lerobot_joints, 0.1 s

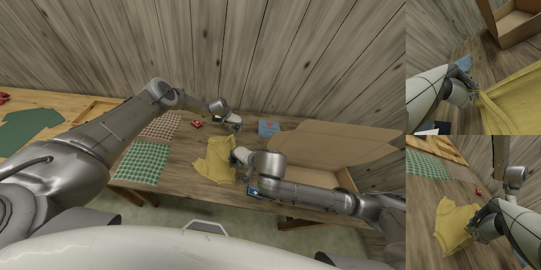R joints 30 49 -70 140 13 -74 56, 432 -94 146, 0 0 -100, 82 58 0, 0, tips 19 53 130, 27 62 136, 5 58 134, -12 54 132. L joints 81 15 -123 50 -6 24 101, 691 -95 80, 0 0 -100, -26 97 0, 0, tips 19 -54 130, 29 -60 135, 7 -57 134, -11 -54 131. Torso joints 842. Base. Head 9 52. Camera 131 9 734, 61 9 -79, 15 -99 0
{"right_j1.pos": 30.0, "right_j2.pos": 49.3, "right_j3.pos": -70.4, "right_j4.pos": 139.6, "right_j5.pos": 12.6, "right_j6.pos": -73.6, "right_j7.pos": 56.2, "right_grip.pos": 0, "right_thumb_x.pos": 19.2, "right_thumb_y.pos": 52.8, "right_thumb_z.pos": 130.3, "right_index_x.pos": 26.7, "right_index_y.pos": 61.9, "right_index_z.pos": 136.0, "right_middle_x.pos": 5.5, "right_middle_y.pos": 57.9, "right_middle_z.pos": 134.1, "right_ring_x.pos": -11.5, "right_ring_y.pos": 54.2, "right_ring_z.pos": 131.6, "left_j1.pos": 81.2, "left_j2.pos": 14.6, "left_j3.pos": -123.3, "left_j4.pos": 49.6, "left_j5.pos": -5.6, "left_j6.pos": 24.0, "left_j7.pos": 100.5, "left_grip.pos": 0, "left_thumb_x.pos": 19.4, "left_thumb_y.pos": -53.9, "left_thumb_z.pos": 130.1, "left_index_x.pos": 29.1, "left_index_y.pos": -59.7, "left_index_z.pos": 135.2, "left_middle_x.pos": 6.7, "left_middle_y.pos": -57.5, "left_middle_z.pos": 134.0, "left_ring_x.pos": -11.5, "left_ring_y.pos": -54.5, "left_ring_z.pos": 131.4, "t1.pos": 841.9, "forward.pos": 0.0, "left.pos": 0.0, "turn_left.pos": 0.0, "pan.pos": 8.6, "tilt.pos": 51.6}

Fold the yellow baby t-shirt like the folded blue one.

{"right_j1.pos": 29.9, "right_j2.pos": 49.5, "right_j3.pos": -70.3, "right_j4.pos": 139.6, "right_j5.pos": 12.6, "right_j6.pos": -73.5, "right_j7.pos": 56.2, "right_grip.pos": 0, "right_thumb_x.pos": 22.1, "right_thumb_y.pos": 78.9, "right_thumb_z.pos": 114.5, "right_index_x.pos": 21.2, "right_index_y.pos": 38.0, "right_index_z.pos": 125.0, "right_middle_x.pos": 5.5, "right_middle_y.pos": 48.8, "right_middle_z.pos": 129.0, "right_ring_x.pos": -11.6, "right_ring_y.pos": 54.2, "right_ring_z.pos": 131.6, "left_j1.pos": 81.3, "left_j2.pos": 14.5, "left_j3.pos": -123.5, "left_j4.pos": 49.7, "left_j5.pos": -5.5, "left_j6.pos": 23.6, "left_j7.pos": 101.1, "left_grip.pos": 0, "left_thumb_x.pos": 22.4, "left_thumb_y.pos": -79.9, "left_thumb_z.pos": 114.2, "left_index_x.pos": 20.8, "left_index_y.pos": -38.7, "left_index_z.pos": 125.3, "left_middle_x.pos": 5.9, "left_middle_y.pos": -47.8, "left_middle_z.pos": 129.1, "left_ring_x.pos": -11.5, "left_ring_y.pos": -55.3, "left_ring_z.pos": 131.4, "t1.pos": 841.9, "forward.pos": 0.1, "left.pos": -0.1, "turn_left.pos": 0.0, "pan.pos": 8.6, "tilt.pos": 51.6}
